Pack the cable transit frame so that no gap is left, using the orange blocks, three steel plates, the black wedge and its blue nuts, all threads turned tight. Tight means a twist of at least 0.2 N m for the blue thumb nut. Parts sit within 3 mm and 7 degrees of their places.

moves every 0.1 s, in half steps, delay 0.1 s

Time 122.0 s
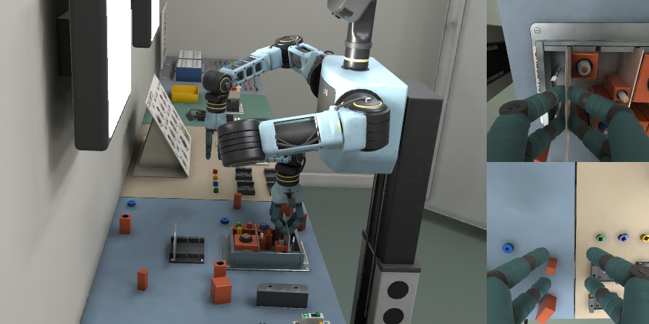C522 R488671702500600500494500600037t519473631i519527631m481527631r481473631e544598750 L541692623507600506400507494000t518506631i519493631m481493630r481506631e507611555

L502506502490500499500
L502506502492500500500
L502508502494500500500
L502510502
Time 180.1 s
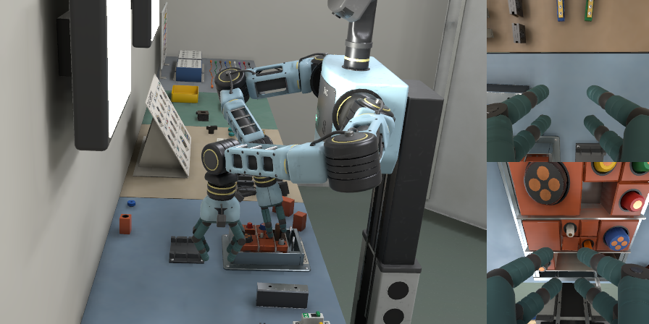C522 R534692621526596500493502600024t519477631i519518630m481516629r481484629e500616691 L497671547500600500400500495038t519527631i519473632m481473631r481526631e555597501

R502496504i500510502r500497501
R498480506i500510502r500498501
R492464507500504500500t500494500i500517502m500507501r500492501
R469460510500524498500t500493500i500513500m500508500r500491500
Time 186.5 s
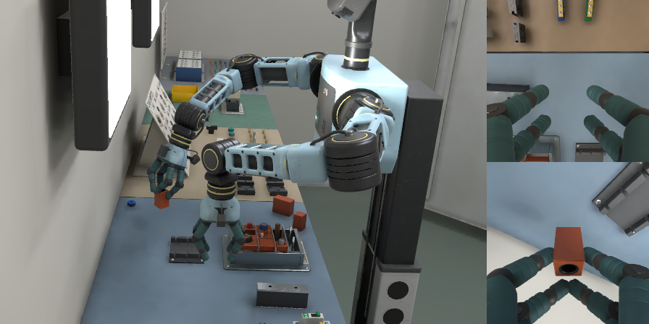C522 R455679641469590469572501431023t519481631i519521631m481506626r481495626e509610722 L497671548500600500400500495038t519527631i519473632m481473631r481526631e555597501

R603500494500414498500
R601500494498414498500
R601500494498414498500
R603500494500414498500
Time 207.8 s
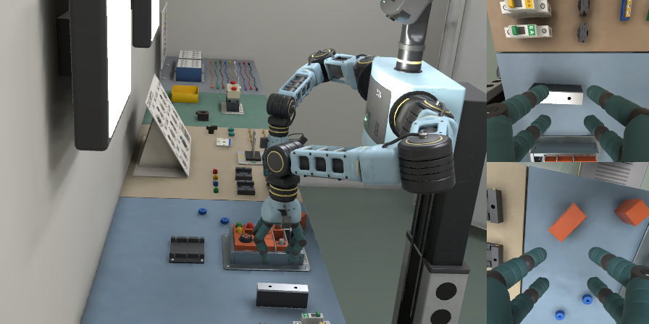C522 R535682686500600499531500405042t519471631i519529631m481529631r481471631e573608750 L530671550500600499400500495038t519527631i519473632m481473631r481526631e587597503

R514514505500414500500
R514512505500412500500
R514512505500412500500
R512512503500412500500
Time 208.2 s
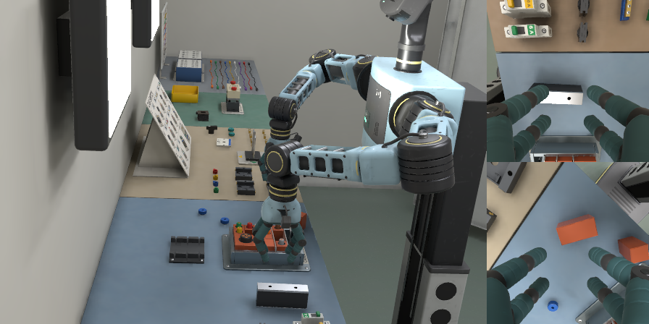C522 R537684687500600499573500432042t519471631i519529631m481529631r481471631e574609751 L530671550500600499400500495038t519527631i519473632m481473631r481526631e587597503

R512512503500414500500
R512512503500414500500
R514512505500414500500
R514514505500414500500
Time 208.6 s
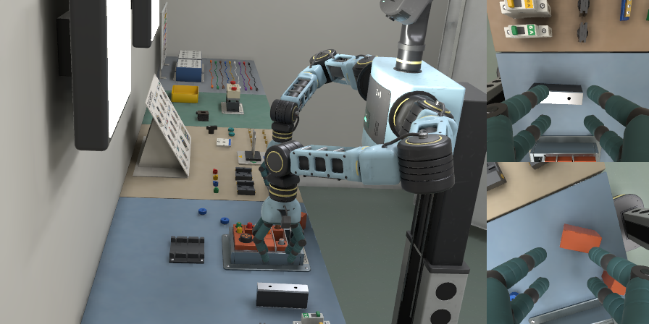C522 R538686688501600499598499482042t519471631i519529631m481529631r481471631e575609751 L530671550500600499400500495038t519527631i519473632m481473631r481526631e587597503

R514514505500414502500e502496500
R512514505500414502500e500494500
R512512505500414502500
R512512505500414500500
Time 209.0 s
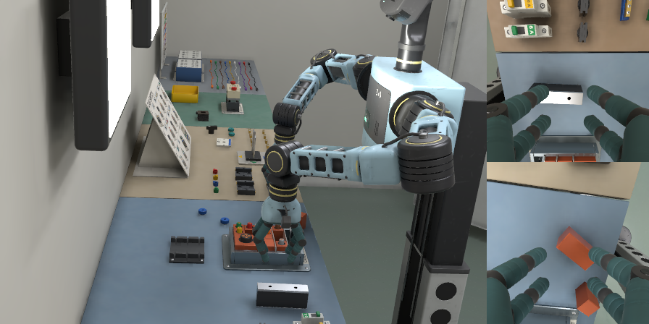C522 R540689688500600500597500526042t519471631i519529631m481529631r481471631e576609751 L530671550500600499400500495038t519527631i519473632m481473631r481526631e587597503

R514512503500412500500
R514512503500412500500
R512512503500418500500
R508508502500442500500
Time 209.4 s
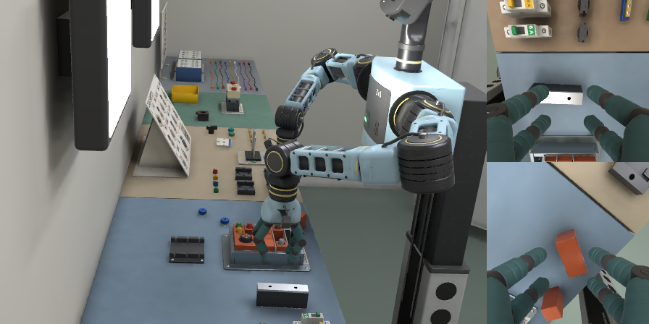C522 R542691689500600500571500570042t519471631i519529631m481529631r481471631e576609752 L530671550500600499400500495038t519527631i519473632m481473631r481526631e587597503

R506504502
hold
hold
hold
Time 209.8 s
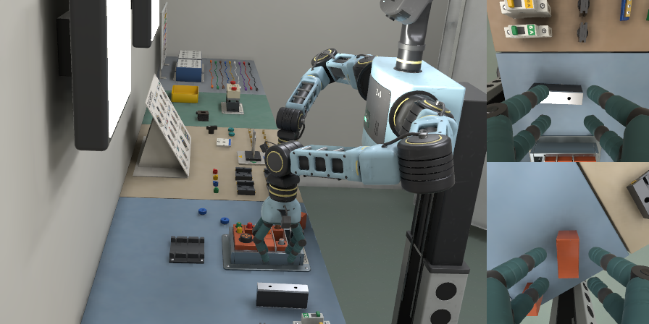C522 R543692689500600500552500586042t519471631i519529631m481529631r481471631e577609752 L530671550500600499400500495038t519527631i519473632m481473631r481526631e587597503

R500514498
R500530496
R500542496
R500542498
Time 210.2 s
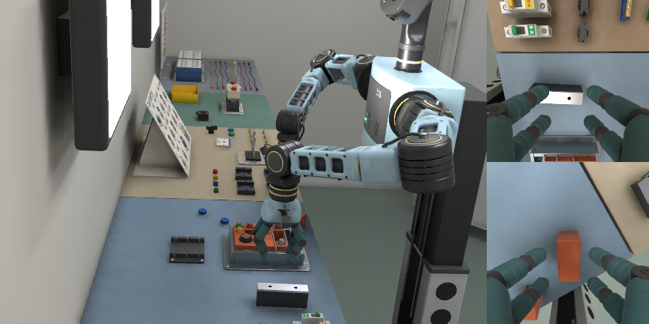C522 R543695689500600500552500586042t519471631i519529631m481529631r481471631e576610751 L530671550500600499400500495038t519527631i519473632m481473631r481526631e587597503

R500540498
R502534500500498502500t500505500i500494500m500495500r500505500
R504522500t500511500i500488500m500489500r500512500
Rt500511500i500488500m500489500
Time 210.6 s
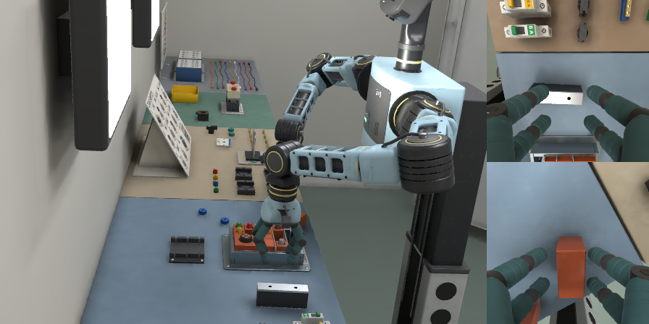C522 R542702688500600500551500586038t519473631i519527631m481528631r481473631e573612750 L530671550500600499400500495038t519527631i519473632m481473631r481526631e587597503

R502502500t500510500i500490500m500489500r500511500
Rt500504498i500492497m500493498r500507497
Rt500513494i500477489m500479490r500521490
Rt500522489i500465480m500466481r500533481
Rt500523489i500465480m500466481r500534481
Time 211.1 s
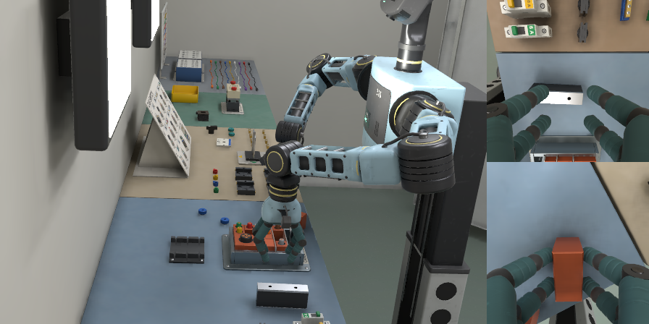C522 R543702688500600500551500586024t519480630i519520631m481521631r481480631e573613750 L530671550500600499400500495038t519527631i519473632m481473631r481526631e587597503

R502494500t500522490
R502476500
R502452500
R502426494
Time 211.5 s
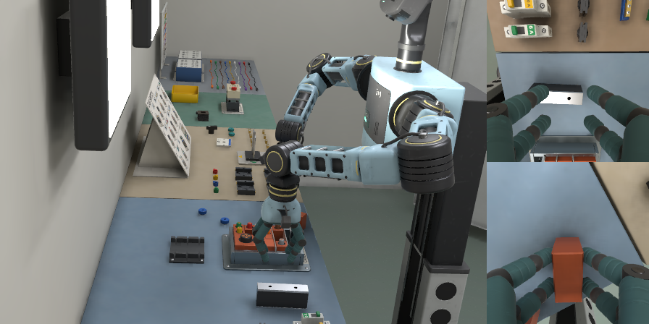C522 R543701688500600500551500586023t519481630i519519630m481520630r481481630e573612750 L530671550500600499400500495038t519527631i519473632m481473631r481526631e587597503

R501410484500502500500
R497408460500516500500
R494418432500530500500e443494476
R490444397500548498500e399508450
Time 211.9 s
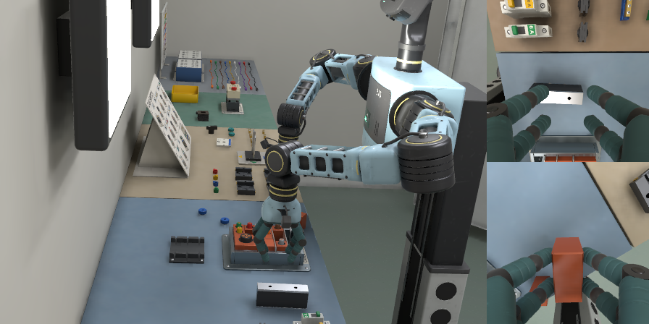C522 R542686685499600500555501584023t519481630i519519630m481520630r481481630e575609751 L530671550500600499400500495038t519527631i519473632m481473631r481526631e587597503

R488468373500560498500e373522420
R487486357500566500500e368538398
R489494349500566500500e377544380
R490498347500566502500e392544367
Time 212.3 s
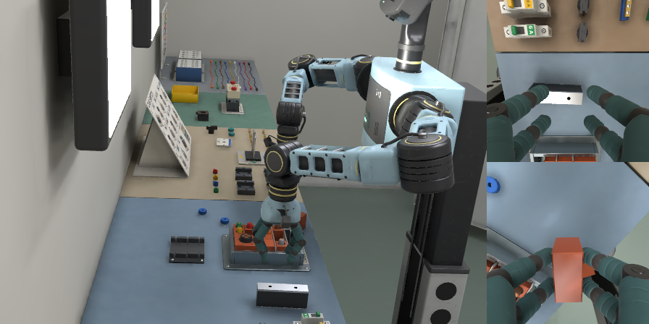C522 R539681661500600501582499557023t519481630i519519630m481520630r481481630e551614735 L529671550500600499400500495038t519527631i519473632m481473631r481526631e587597503

R492498347498566502500
R491498349498566502500
R491500357498564502500
R493506387498552500500
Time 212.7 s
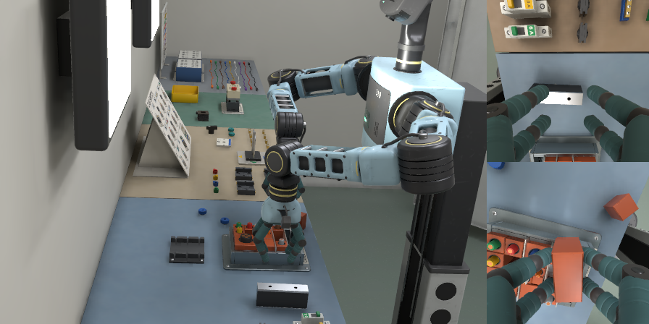C522 R538681638500600501596500527023t519481630i519519630m481520630r481481630e540619717 L530671550500600499400500495038t519527631i519473632m481473631r481526631e587597503

R495510422498536502500
R499510460498520502500
hold
hold
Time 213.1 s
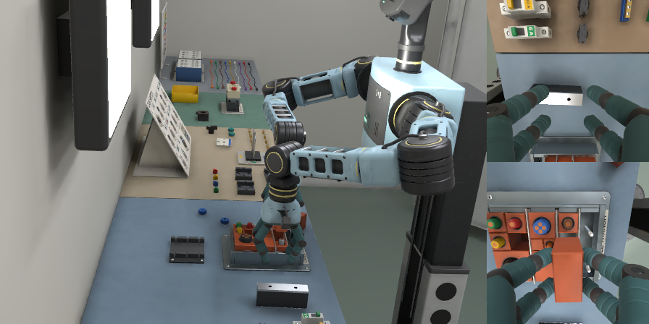C522 R537682625500600501600500507023t519481630i519519630m481520630r481481630e535623701 L530671549500600499400500495038t519527631i519473632m481473631r481526631e587597503

hold
R500500502498500500500
hold
hold
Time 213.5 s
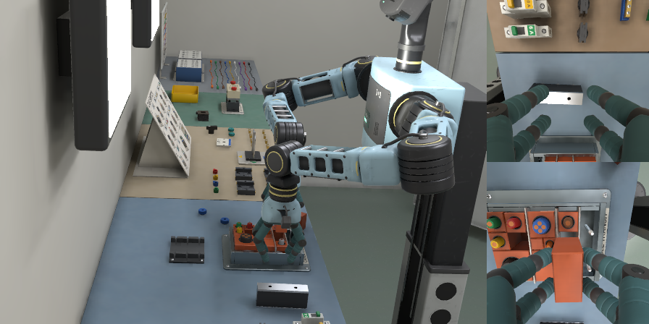C522 R537683625500600500600500506023t519481630i519519630m481520630r481481630e535623701 L530671550500600499400500495038t519527631i519473632m481473631r481526631e587597503

R502500504
R502504504
R502506504498502498500
R502508504
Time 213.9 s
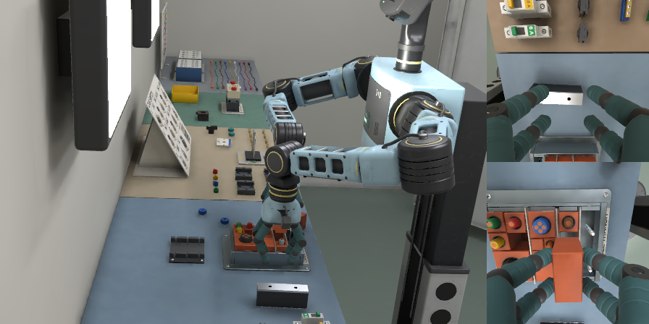C522 R536683625500600500600500506023t519481630i519519630m481520630r481481630e536624701 L530671550500600500400500495038t519527631i519473632m481473631r481526631e587597503

R502510504
R502512504
R504512502
R504512502
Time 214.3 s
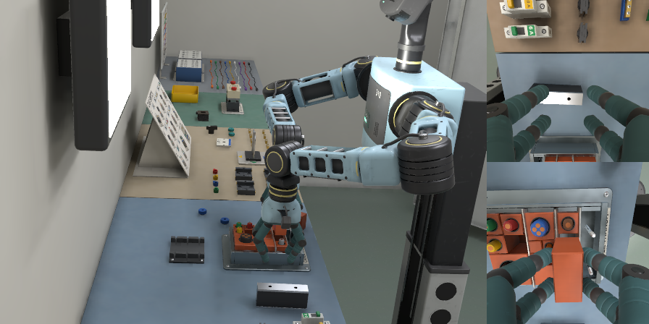C522 R536685625501600499600499505023t519481630i519519630m481520630r481481630e536625702 L530671549500600499400500495038t519527631i519473632m481473631r481526631e587597503

R504512502
R502512502
R502512502
R502512502
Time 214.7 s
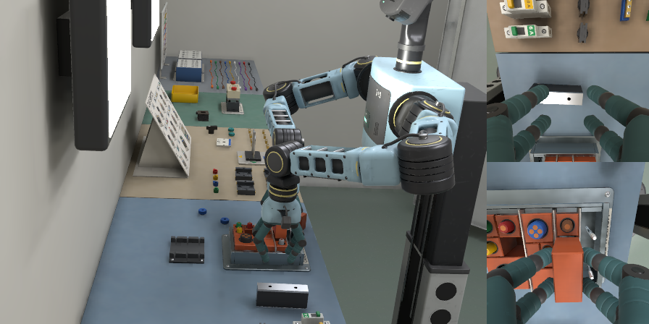C522 R537687625501600499600499505023t519481630i519519630m481520630r481481630e536626702 L530671549500600500400500495038t519527631i519473632m481473631r481526631e587597503

R502512502
R502514502
R502514502
R502514502
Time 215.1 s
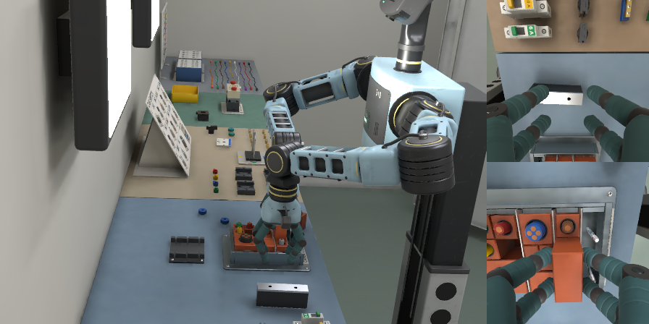C522 R537690625501600499600499505023t519481630i519519630m481520630r481481630e537626702 L530671549500600499400500495038t519527631i519473632m481473631r481526631e587597503

R502512502
R502512502
R502512502
R502512502
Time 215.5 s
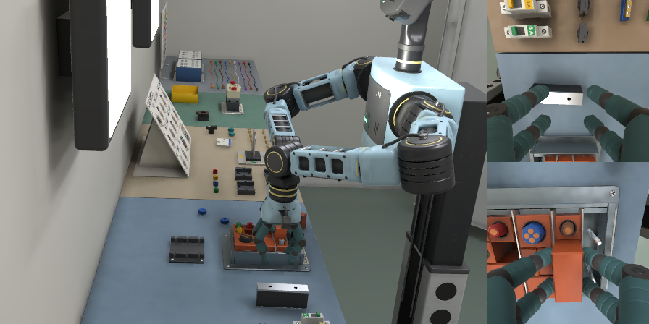C522 R537692625501600499600499505023t519481630i519519630m481520630r481481630e537628701 L530671549500600499400500495038t519527631i519473632m481473631r481526631e587597503

R502512502
R502512502
R502514502
R502514502
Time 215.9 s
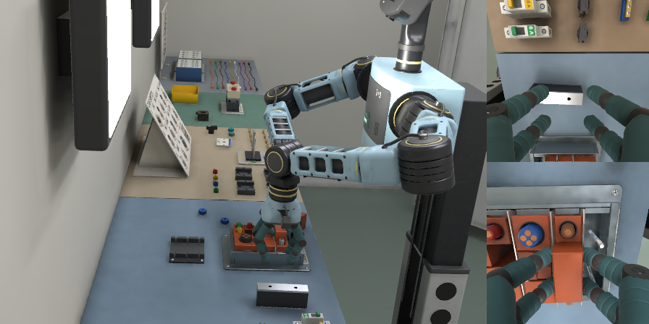C522 R537695625501600499600499505023t519481630i519519630m481520630r481481630e538628701 L530671549500600499400500495038t519527631i519473632m481473631r481526631e587597503

R502510502
R502506502
hold
R502498502
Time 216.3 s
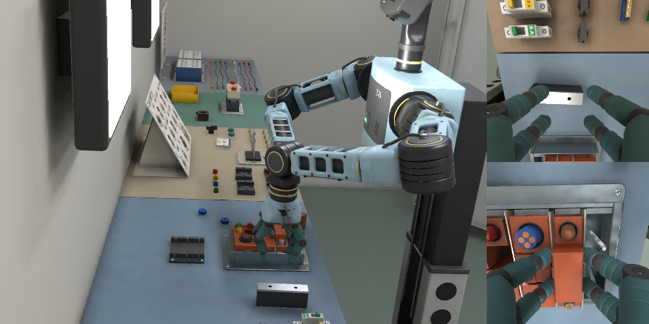C522 R536696625500600499600500505022t519481629i519519630m481520630r481481630e538629701 L530671550500600499400500495038t519527631i519473632m481473631r481526631e587597503

Rt500520491
hold
hold
hold
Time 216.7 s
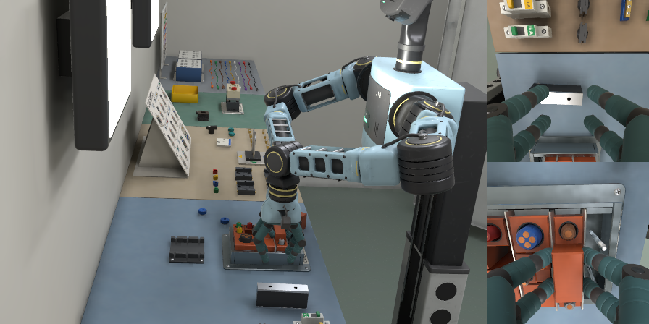C522 R536696625501600499600499505023t519481629i519519630m481520630r481481630e538629701 L530671549500600500400500495038t519527631i519473632m481473631r481526631e587597503

hold
R502500502t500519492i500469483m500469484r500530484
Rt500509497i500485494m500485494r500515494
Rt500499500i500501500m500501500r500499500
Rt500498500i500502500m500502500r500498500
Rt500499500i500499500m500499500r500499500
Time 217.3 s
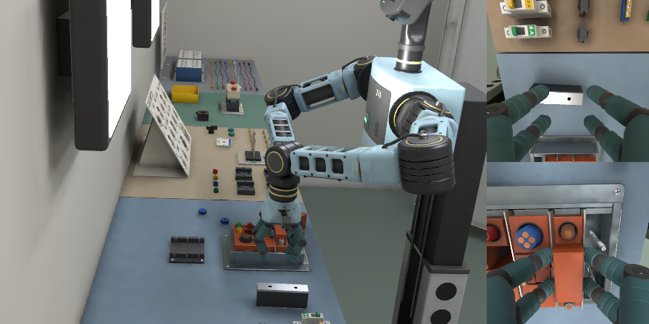C522 R537696625501600499600499505026t519480630i519521631m481522630r481480630e538629701 L530671549500600500400500495038t519527631i519473632m481473631r481526631e587597503

Rt500498500i500501500m500501500r500498500
Rt500497500i500501500m500501500r500496500
Ri500502499
Rt500497500m500501499r500495500
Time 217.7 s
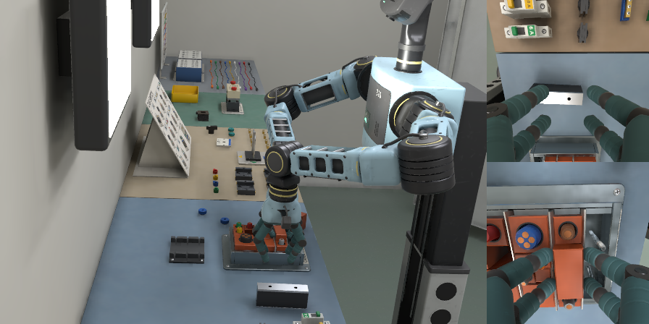C522 R537696625501600499600499505030t519477629i519523631m481524631r481479630e538629701 L530671549500600499400500495038t519527631i519473632m481473631r481526631e587597503

Ri500501500r500496501
hold
R504484504
R504462506t500499501i500504501m500503501r500494501
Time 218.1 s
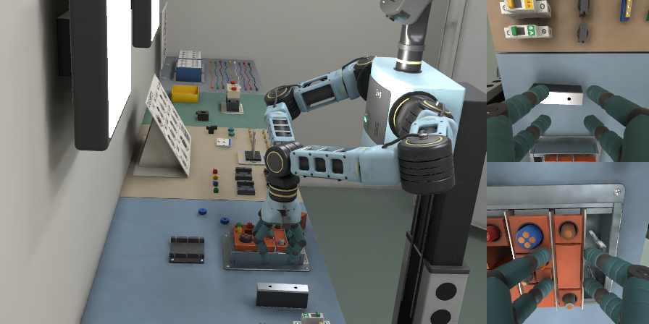C522 R537695625501600499600499505033t519475629i519524631m481525630r481475630e538629701 L530671549500600499400500495038t519527631i519473632m481473631r481526631e587597503

R515446523496486498500t500497501i500504500m500504501
R529446546490466497500t500497501i500504500r500497500
R546460573484442497500t500497501
R558478594482426495500i500502500r500499500
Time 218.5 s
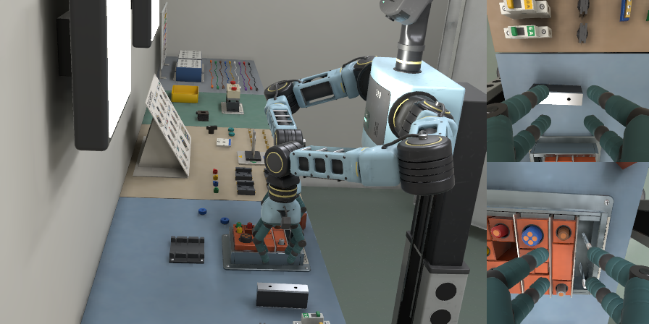C522 R539688629502600496599499516039t519473630i519528631m481528631r481471631e538626706 L530671549500600500400500495038t519527631i519473632m481473631r481526631e587597503

R568492604480418493500m500501500
R569496609481414489500
R569500607483414487500
R568502604483414485500
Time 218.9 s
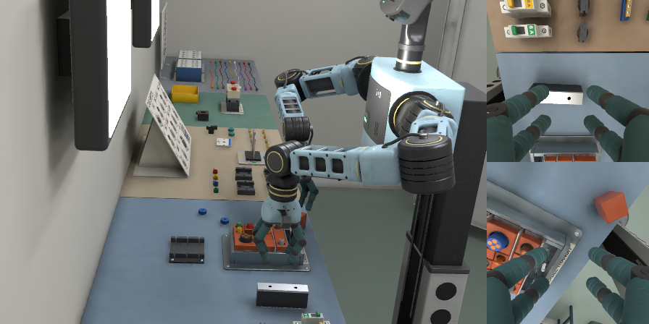C522 R550686646510599487581500559042t519471631i519529631m481529631r481471631e546621726 L530671550500600500400500495038t519527631i519473632m481473631r481526631e587597503

R555516584487430485500
R538530559493454490500
R522532531498476494500
R509522515
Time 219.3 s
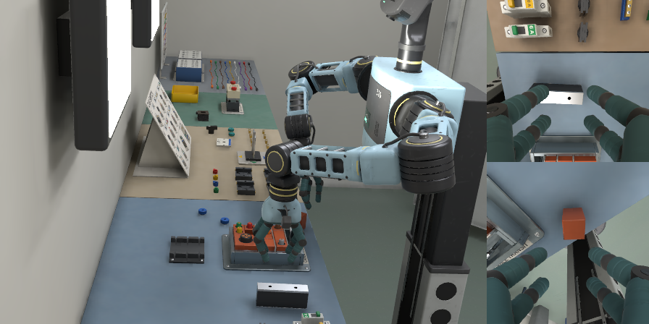C522 R558689659521597486554500584042t519471631i519529631m481529631r481471631e558618740 L530671550500600499400500495038t519527631i519473632m481473631r481526631e587597503

hold
hold
hold
R504514498
R502528498500502500500
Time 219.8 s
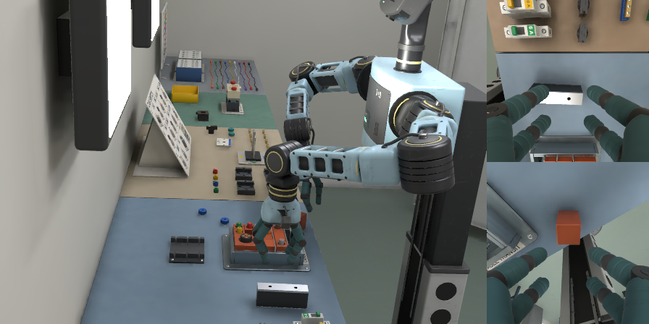C522 R559691660522597487551500586042t519471631i519529631m481529631r481471631e559618740 L530671550500600499400500495038t519527631i519473632m481473631r481526631e587597503

R502540496
R502544498
R502540498e495512492
R502536500498500502500t500506500i500494500m500495500r500505500e496508494
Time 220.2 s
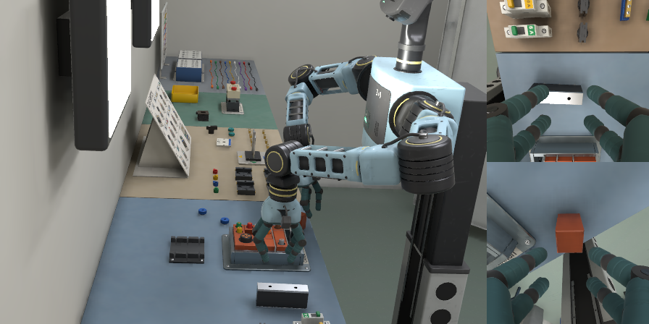C522 R559696659523597487552499585042t519471631i519529631m481529631r481471631e558621739 L530671550500600499400500495038t519527631i519473632m481473631r481526631e587597503

R502522502t500512500i500488500m500489500r500511500
R502512502t500512500m500489500r500511500
Rt500510500i500489500m500489500r500511500
Rt500502499i500496499m500498499r500502499
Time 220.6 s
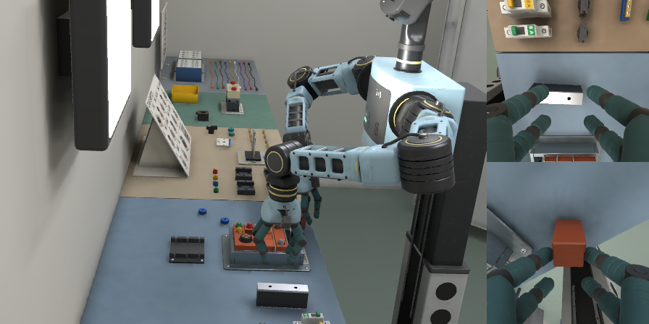C522 R559701659522597486552500585026t519480631i519522631m481521631r481478631e558622738 L530671550500600499400500495038t519527631i519473632m481473631r481526631e587597503

Rt500508496i500487495m500491496r500509496
Rt500514493i500478490m500484492r500516492
Rt500516493i500475489m500482491r500518491
R502496500t500517494i500475490m500486494r500515494
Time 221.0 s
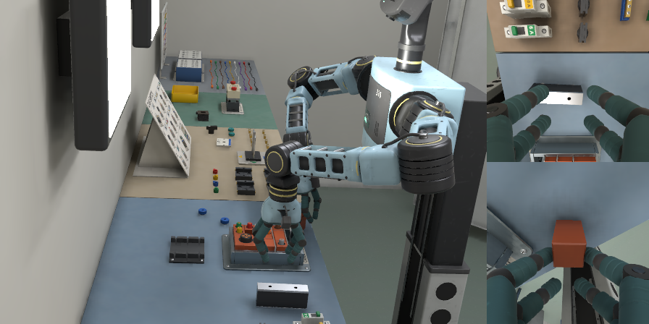C522 R559701659522597486552500585024t519481630i519521631m481512628r481488628e558622738 L530671550500600499400500495038t519527631i519473632m481473631r481526631e587597503

R502476500i500475489m500492497r500508497
R502454500
R498428498
R493412492500498500500
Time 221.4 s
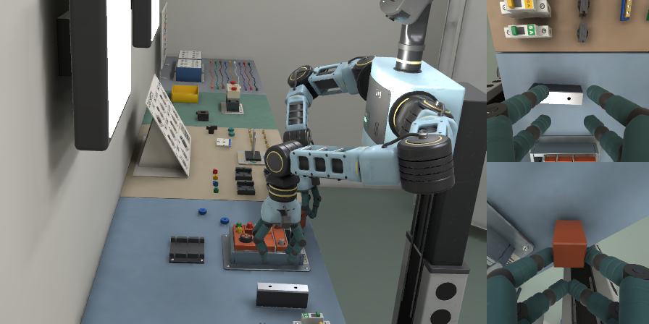C522 R559698659522597486552500585023t519481630i519521631m481506626r481494626e558621739 L530671550500600499400500495038t519527631i519473632m481473631r481526631e587597503

R475408476500490500500
R454418459500478500500
R430442436500464500500
R409464416500454500500
